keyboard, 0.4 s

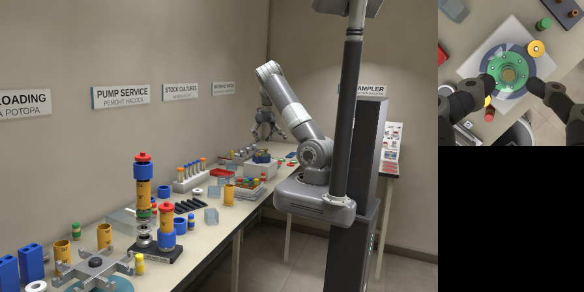R 260 372 1899, -3 97 25, 96 -4 27, 35, tips 0 -31 176, 30 122 159, 0 28 178, -30 125 157. Base. Camera 595, 1 22 98, 100 -3 0

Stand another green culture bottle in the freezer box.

> d37 f41 w84 k2 e24
